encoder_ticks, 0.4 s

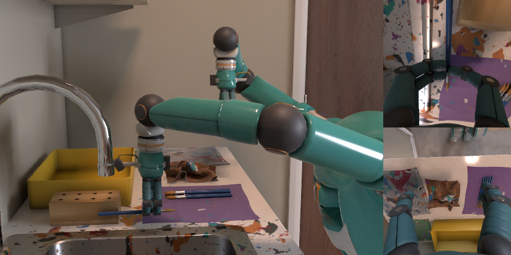R joints 142 80 -63 110 128 -115 -17, 386 -209 176, -1 0 -100, 0 100 0, 126, tips 0 -75 146, 12 74 147, -12 74 147. L joints 139 53 -96 70 -67 89 -43, 622 141 25, 3 0 -100, 5 -100 0, 3, tips 0 11 129, 12 -9 130, -12 -8 130. Torso joints 332. Base. Camera 637 1159 412, -11 -98 -18, -99 11 -1
3667,2961,1337,3298,3505,742,1853,126,0,-75,146,12,74,147,-12,74,147,3633,2653,950,2847,1283,3057,1561,3,0,11,129,12,-9,130,-12,-8,130,332,0,0,2048

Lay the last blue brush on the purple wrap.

3667,2961,1337,3298,3505,742,1853,126,0,-75,146,12,74,147,-12,74,147,3650,2714,959,2990,1283,3044,1638,0,0,10,128,12,-7,129,-12,-6,129,332,0,0,2048
